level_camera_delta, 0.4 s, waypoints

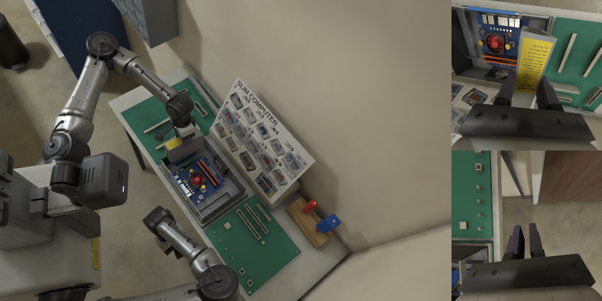R -72 1155 165, 40 82 -41, -71 0 -70, 13. L -80 1054 563, 4 99 -16, -54 15 83, 40. Base. Camera 1254, 7 90 44, 100 -8 0

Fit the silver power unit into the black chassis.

R500500500 L584488368513499505490 B500500500
